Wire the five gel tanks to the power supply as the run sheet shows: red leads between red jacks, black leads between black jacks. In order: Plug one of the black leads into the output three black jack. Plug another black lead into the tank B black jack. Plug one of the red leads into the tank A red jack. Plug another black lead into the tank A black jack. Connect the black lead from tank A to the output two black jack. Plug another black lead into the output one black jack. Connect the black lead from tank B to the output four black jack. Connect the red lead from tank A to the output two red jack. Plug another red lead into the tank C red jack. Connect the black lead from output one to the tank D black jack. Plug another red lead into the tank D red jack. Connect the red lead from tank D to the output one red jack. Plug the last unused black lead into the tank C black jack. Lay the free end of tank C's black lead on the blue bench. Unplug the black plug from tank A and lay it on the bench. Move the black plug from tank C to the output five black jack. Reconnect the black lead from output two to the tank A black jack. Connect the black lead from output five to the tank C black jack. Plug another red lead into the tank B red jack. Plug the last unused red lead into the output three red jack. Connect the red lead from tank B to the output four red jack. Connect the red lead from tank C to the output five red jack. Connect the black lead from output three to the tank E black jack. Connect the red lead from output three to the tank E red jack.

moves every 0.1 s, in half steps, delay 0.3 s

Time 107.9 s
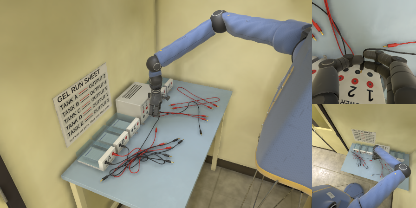C534 R494741578500599511467511406000t500487658i515508659m485511660e584602597

R498500500
hold
hold
hold
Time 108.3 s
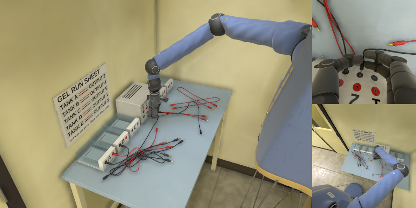C534 R491746581500599512467511406000t500487658i515508659m485511660e583606596

hold
hold
hold
R500496500
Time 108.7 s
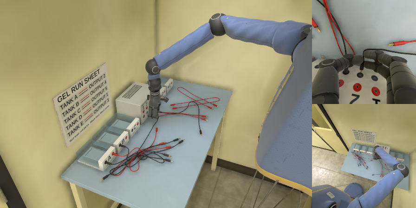C534 R492746581500599512467511406000t500487658i515508659m485511660e583606596

R496496501500498500500
R493496503
R493496505500498498500
R493496503
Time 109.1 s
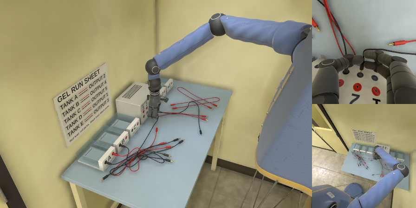C534 R491746581500599512467511406000t500487658i515508659m485511660e583606596

R492496500
R492496500
R491496502
R491496502
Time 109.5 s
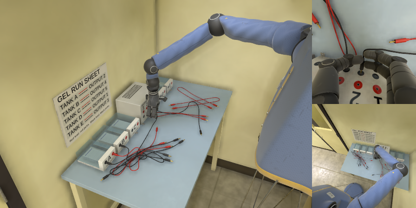C534 R489746583501599512468511406000t500487658i515508659m485511660e581606595

R489496502
R489498504
R489496504
R487494503
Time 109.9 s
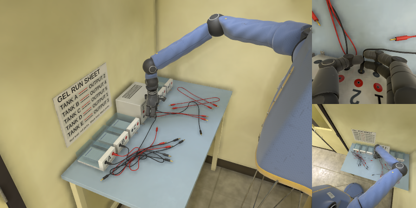C534 R488746583501599512468511406000t500487658i515508659m485511660e580606594

R485496505
R483496505
R485496505
R485496503
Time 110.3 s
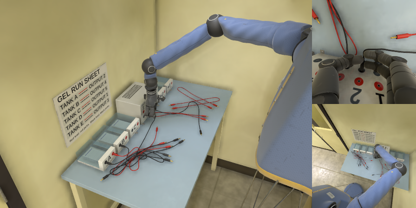C534 R487746584501599512468512406000t500487658i515508659m485511660e579606593

R489496502
R494494501
R498494498
hold
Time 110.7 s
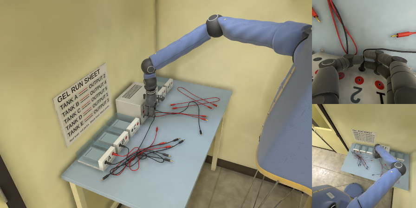C534 R486746584501599512468512406000t500487658i515508659m485511660e578607593

R498494498
hold
R498496498
R501496496
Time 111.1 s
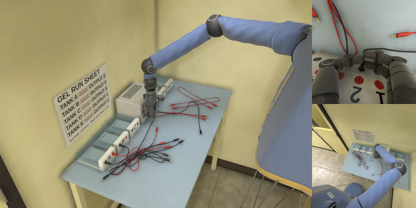C534 R486746584501599512468512406000t500487658i515508659m485511660e578606593

hold
hold
hold
hold
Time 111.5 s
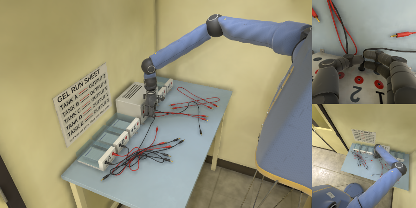C534 R486746584501599512468511406000t500487658i515508659m485511660e579606593

Rt500504498i500498499
R502496498t500500499i500503500m500500499
Rt500495501i500509501m500505500
Rt500492501i500510501m500508500
Rt500493501i500509501
Ri500507501
hold
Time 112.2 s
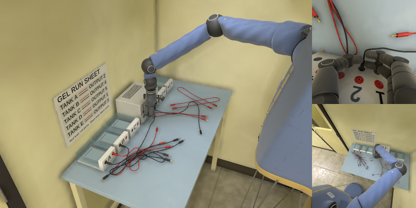C534 R486745584501599512468511406006t500485658i515513659m485514660e579606593

Ri500503500
R501486496
R504464493500500502500i500499500
R512452482500488502500t500501500i500498500
